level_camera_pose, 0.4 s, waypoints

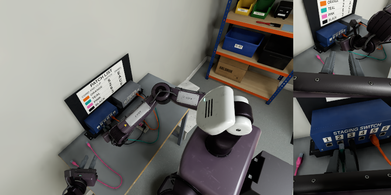R -307 896 513, -58 54 61, 72 0 69, 13. L -299 733 267, 3 39 92, 100 0 -4, 30. Base. Camera 965, -4 76 64, 100 6 0
R423724378442554561572500569013 L425683317503539592600500496030 B500500500

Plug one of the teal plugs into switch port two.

R422725380441553561572500569000
